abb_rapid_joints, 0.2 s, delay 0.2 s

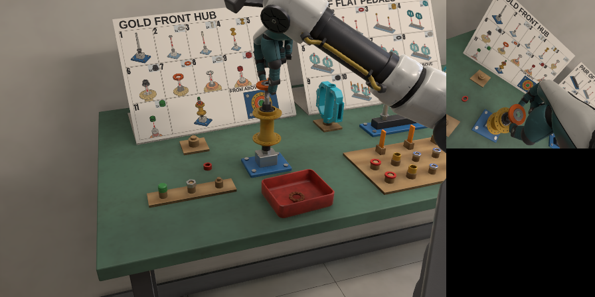R joints 14 30 111 3 -99 47, 456 -429 183, 0 0 -100, 69 -72 0, 22, tips 15 21 124, 15 71 125, 7 44 66, -10 42 58, -22 41 53. Torso joints 457. Base. Camera 164 245 458, 44 -75 -50, -87 -49 -4
MoveAbsJ [14.4,29.7,110.9,3.2,-98.8,47.0], vmax, fine, tool0;
g_MoveTo 22.0;
Set_thumb [15.2,20.9,124.1];
Set_index [14.7,71.5,125.1];
Set_middle [6.7,44.2,66.3];
Set_ring [-9.7,41.8,58.4];
Set_little [-21.7,41.2,53.1];
Set_torso [456.6];
Set_base [0.0,0.0,0.0];

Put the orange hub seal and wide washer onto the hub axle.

MoveAbsJ [13.7,29.8,110.1,3.2,-97.5,47.2], vmax, fine, tool0;
g_MoveTo 6.5;
Set_thumb [15.9,26.8,123.2];
Set_index [15.3,66.6,124.2];
Set_middle [6.7,44.2,66.0];
Set_ring [-9.7,42.1,58.4];
Set_little [-20.9,41.1,52.4];
Set_base [0.1,0.0,0.0];
